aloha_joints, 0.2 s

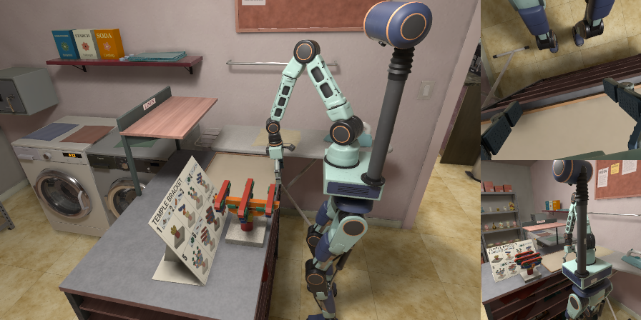R joints 28 30 16 136 -25 26 9, 302 -74 37, -17 -1 -99, -3 100 0, 138. Torso joints 431. Base. Camera 182 1160 844, 22 -84 -50, -97 -24 -3
[0.486, 0.527, 0.286, 2.377, -0.430, 0.455, 0.150, 1.00, 0.431, 0.000, 0.000, 0.000]

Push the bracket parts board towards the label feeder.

[0.436, 0.588, 0.240, 2.373, -0.466, 0.395, 0.193, 1.00, 0.431, 0.000, 0.000, 0.000]
